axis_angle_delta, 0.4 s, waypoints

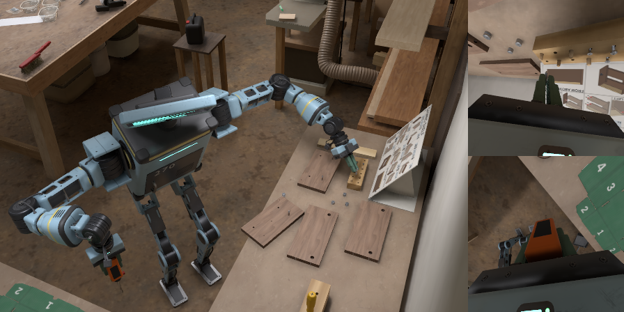R 406 -415 1005, 1 0 -100, 0 -100 0, 42. L 482 668 876, 71 1 -70, -1 100 0, 5. Base. Camera 1405 -534 2312, -62 39 -68, 57 82 -5

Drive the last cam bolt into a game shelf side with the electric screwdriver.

right position: 0.0 0.0 0.0; rotation: -0.86 -0.43 0.26 0.2; gripper: 3.2
left position: 1.8 -0.1 -2.2; rotation: -0.21 0.78 0.60 0.1; gripper: 0.0
base: 0.0 0.0 0.0
